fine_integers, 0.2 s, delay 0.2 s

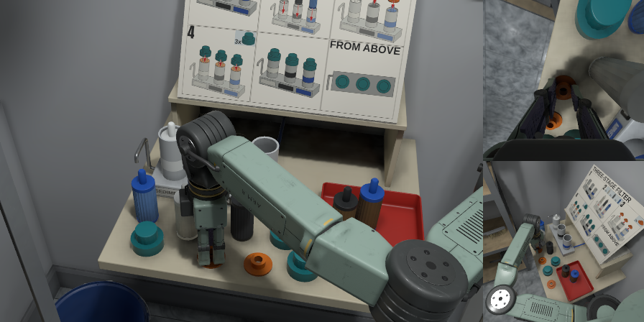R 688 204 27, 0 0 -100, 50 -87 0, 26. Base. Camera 398 799 791, 28 -71 -65, -93 -38 1
68778,20446,2653,30336,8136,-30,2598,0,0,0

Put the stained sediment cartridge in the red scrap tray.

68778,20447,2653,30334,8143,-29,4081,-18,3,0
